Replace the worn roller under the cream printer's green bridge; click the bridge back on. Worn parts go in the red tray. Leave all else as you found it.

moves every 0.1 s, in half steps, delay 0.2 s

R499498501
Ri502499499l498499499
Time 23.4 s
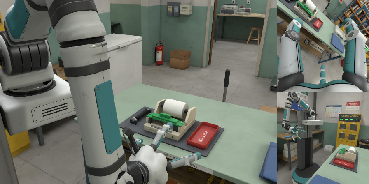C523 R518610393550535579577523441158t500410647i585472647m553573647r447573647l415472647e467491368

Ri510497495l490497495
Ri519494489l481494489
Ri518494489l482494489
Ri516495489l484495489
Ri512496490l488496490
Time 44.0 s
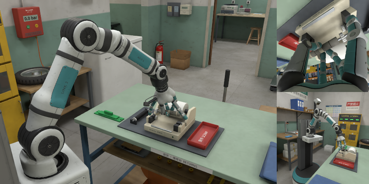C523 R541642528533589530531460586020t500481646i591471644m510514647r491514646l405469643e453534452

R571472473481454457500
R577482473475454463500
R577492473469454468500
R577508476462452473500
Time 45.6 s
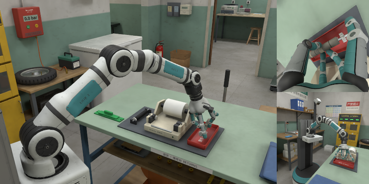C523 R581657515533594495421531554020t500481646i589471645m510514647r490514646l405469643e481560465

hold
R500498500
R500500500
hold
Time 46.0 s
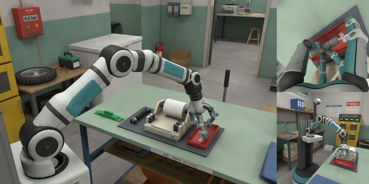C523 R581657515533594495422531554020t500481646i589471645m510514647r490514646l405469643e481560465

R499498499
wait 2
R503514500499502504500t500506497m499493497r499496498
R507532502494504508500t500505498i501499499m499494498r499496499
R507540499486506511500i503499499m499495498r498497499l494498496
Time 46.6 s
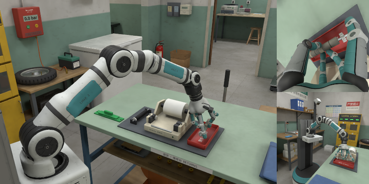C523 R581657515533594495422531554020t500481646i589471645m510514647r490514646l405469643e481561465

R503536500481506512500t500505498i505498498r498498500l493497495
R499530499489504508500i506498497m500496498l492497494
R499524496t500504499i503499498m500497499r499499500l496498497
R499514496500500500500t500501500i499500500m500499500r500499500l500501500
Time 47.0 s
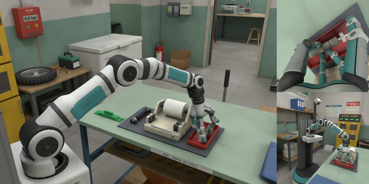C523 R582667516524596484421529554021t500480647i592470644m510514647r489514646l402468642e487574471

R500508497t500499500i497501502m501500500r500500499l502501501
hold
Rt500499499m501501499r499501499
Rr499501500l498499499
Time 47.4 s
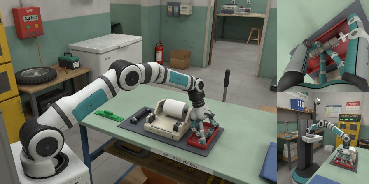C523 R582669516524596483421529554022t500479648i594469642m511515647r489514646l405470643e488576471

Rt500497500i499501500m502503500r498503501l495498497
Rt500498500r498503501l494497496
R500496497t500499500
R499490499l494497496
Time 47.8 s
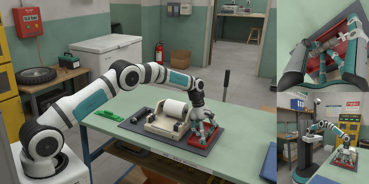C523 R582670516524596483421530554026t500477647i594469643m512516646r488516646l405470643e488576471

R499478499
R500468500504500499500i506498497m500501500l493498495
R506452509521496490500i513496492l493498495
R510438519537494481500t500499500i514495490m501502500r499502500l491497492
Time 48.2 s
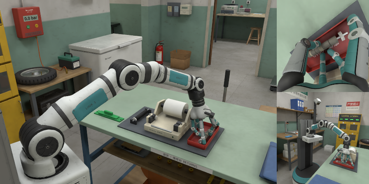C523 R582668516524596483421529554029t500477647i593470643m513517647r487517647l401468640e487575471

R502422523544494477500t500496500i512496491m503504500r497505500l492497493
R490420530544496477500i508497493m503504500l493498494
R471422531541500477500l493498494
R453430532536500479500i503499497l496499496
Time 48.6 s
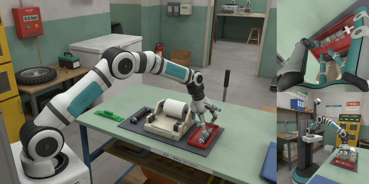C523 R583652521538592510423525558034t500475647i608465633m515520647r485520646l393465635e478555462

R433440534530500485500t500499500l497499497
R416452540527500491500
R402468542523500495500
R393484545517498500500
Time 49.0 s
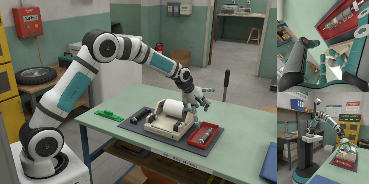C523 R574639528549582531426521564039t500473647i612464630m516522647r484522647l389464630e468544457

R389498549513496507500
R387508551510496510500
R389516552504496513500
R392522552500494517500
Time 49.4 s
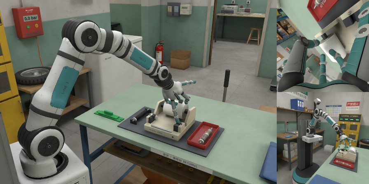C523 R548635541548576543425510565039t500472647i612463629m516522647r484522647l387463629e452534454

R394532555493492521500
R400538558485492525500
R407542562478492527500
R417546564474490528500
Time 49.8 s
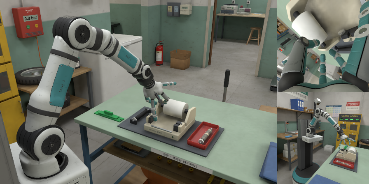C523 R527641551538582543422503563039t500472647i612463629m516522647r484522647l387463629e448534458

R428548558470492529500
R440542547471494528500
R466524525483496517500
R489506505494498506500
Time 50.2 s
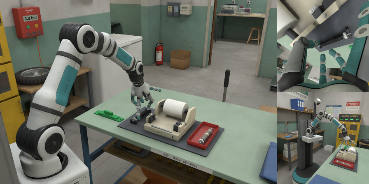C523 R507652565518595527419498558039t500472647i612463629m516522647r484522647l387463629e450542472

hold
hold
hold
hold
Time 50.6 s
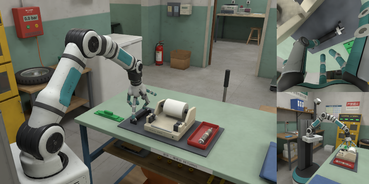C523 R502655568510598519418497557039t500472647i612463629m516522647r484522647l387463629e451547477

hold
R501496496
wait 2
R500498497
hold
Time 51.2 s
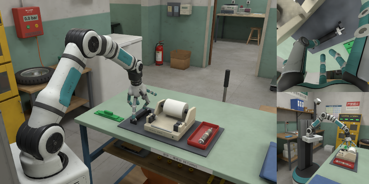C523 R503655568510598520418497557039t500472647i612463629m516522647r484522647l387463629e451547477

R503508500496500504500t500501500i501500500m499499500
R506524506489500508500t500504499i500500501m498497499r502497499l503501502
R508536509481498512500t500502500i500500501m499498500r501499500l500499500
R507540507476498518500t500502499m499498499r501499499l500499500
R503538503480500517500t500503499i497501502m498498499r501498499l503501503
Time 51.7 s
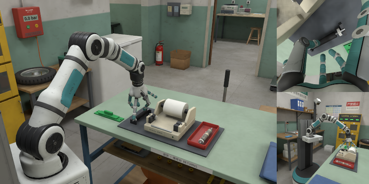C523 R503659569506599513418497557036t500474646i613463629m515521647r484521646l389464630e453550480

R500532500t500503500i501500499m498498500r501498500l500501500
R499522496t500504501m498497501r502498501
R499514496t500503501m498497501r502498501
R500508497500500500500t500504500m497496500r502497500
